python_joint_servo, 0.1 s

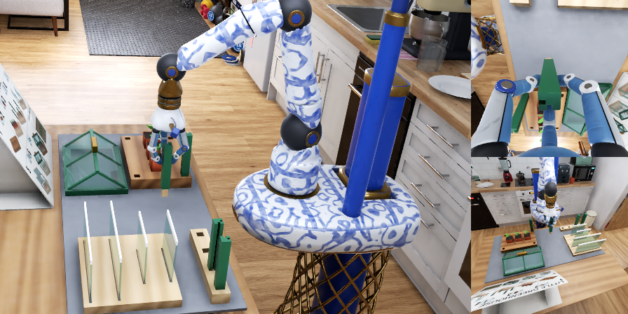R joints -17 9 -22 119 5 54 20, 423 -19 1050, -1 1 -100, 88 -47 -1, 11, tips 0 -20 146, 16 9 146, -2 1 143. Torso joints 577. Base. Camera 709 1489 1873, -27 -85 -46, -96 24 12
arm.servo_j([-0.293, 0.152, -0.384, 2.069, 0.087, 0.940, 0.346])
arm.gripper.move(0.011)
arm.move_thumb(0.000, -0.020, 0.146)
arm.move_index(0.016, 0.009, 0.146)
arm.move_middle(-0.002, 0.001, 0.143)
torso.move(0.577)
base.move(0.000, 0.000, 0.000)

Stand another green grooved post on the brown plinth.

arm.servo_j([-0.197, 0.216, -0.419, 1.998, 0.115, 0.953, 0.196])
arm.gripper.move(0.000)
arm.move_thumb(0.000, -0.012, 0.142)
arm.move_index(0.008, 0.000, 0.142)
arm.move_middle(0.000, -0.001, 0.142)
